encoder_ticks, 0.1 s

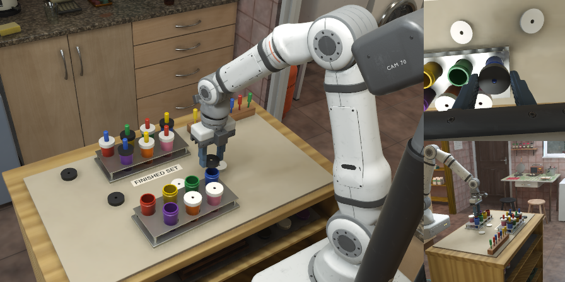R joints -14 15 119 0 45 11, 482 102 1031, 1 0 -100, 4 -100 0, 45. Torso joints 539. Base. Camera -305 631 1815, 66 -44 -61, -53 -85 5
1893,2220,3405,2047,2561,2177,45,539,0,0,2048

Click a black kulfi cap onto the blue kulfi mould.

1892,2220,3407,2047,2558,2177,35,539,0,0,2048
